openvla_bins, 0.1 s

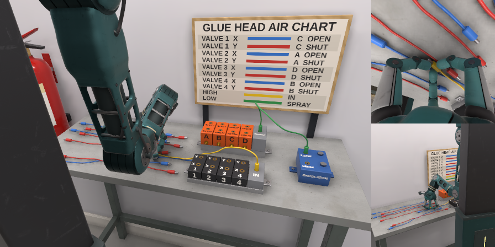R -116 114 910, 7 85 52, 98 4 -20, 13, tips 0 -14 135, 15 9 136, -12 7 135. Base. Camera 534, -5 -87 -48

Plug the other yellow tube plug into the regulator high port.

128 128 128 128 128 128 0 128 128 128 127 127 127 128 128 128 128 128 128
